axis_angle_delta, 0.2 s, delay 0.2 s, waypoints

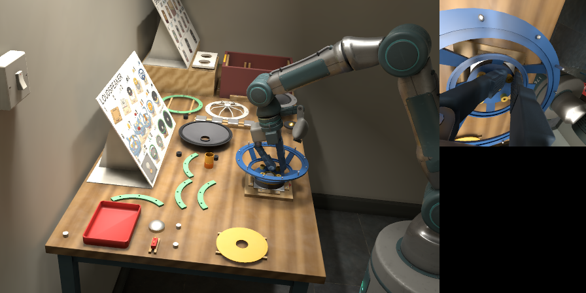R 487 -32 58, -31 -9 -95, -90 -29 33, 13. Base. Camera 185 1121 762, 35 -80 -49, -90 -44 8

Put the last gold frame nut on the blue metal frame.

position: -0.1 0.0 -0.1; rotation: 0.15 0.80 -0.58 0.2; gripper: 1.8
base: 0.0 0.0 0.0
